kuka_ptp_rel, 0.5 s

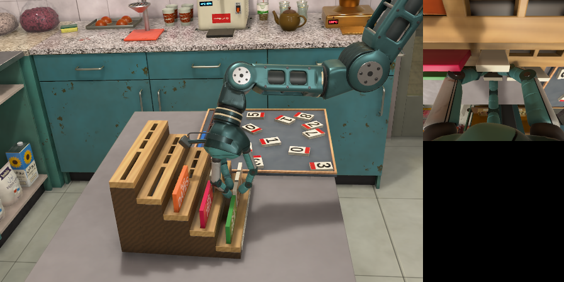R joints -23 23 73 32 -74 130, 476 235 68, -9 0 -100, -31 -95 3, 20, tips 0 -20 152, 14 8 151, -16 10 152. Torso joints 833. Base. Camera 179 1066 644, 34 -82 -46, -93 -35 -6

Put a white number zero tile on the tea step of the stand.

PTP_REL {A1 3.30, A2 -4.66, A3 15.21, A4 -1.89, A5 -6.92, A6 7.73}
GRIP(34.6)
SET_thumb({thumb_x 0.0, thumb_y -7.2, thumb_z 0.4})
SET_index({index_x 4.2, index_y 2.8, index_z -0.7})
SET_middle({middle_x -5.8, middle_y 4.0, middle_z 0.0})
